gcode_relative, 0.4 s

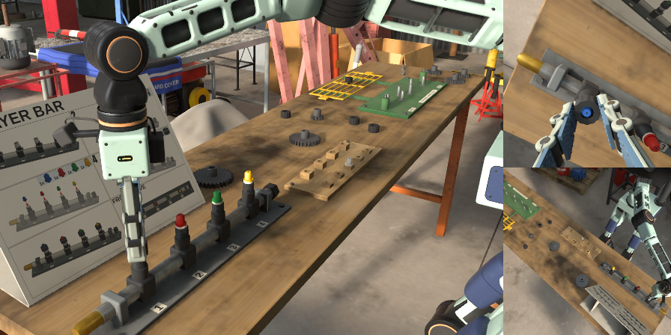R 505 477 117, -1 0 -100, 70 -72 0, 30. Base. Camera 15 924 528, 49 -77 -41, -84 -54 1

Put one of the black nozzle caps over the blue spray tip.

G91 G1 X0.1 Y1.1 Z-6.4 A0.0 B0.0 C0.0 S0.4
